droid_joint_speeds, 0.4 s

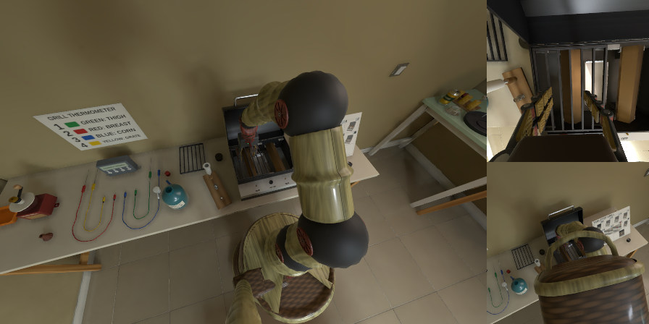R joints 1 1 39 99 1 39 2, 522 -10 200, 2 1 -100, -7 -100 -1, 70. Torso joints 332. Base. Camera 44 169 949, 50 -17 -85, -31 -95 0

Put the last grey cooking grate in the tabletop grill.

[-0.40, 0.07, -0.01, -0.14, -0.03, -0.27, 0.44, 0.49, 0.000, 0.000, 0.000, 0.000]
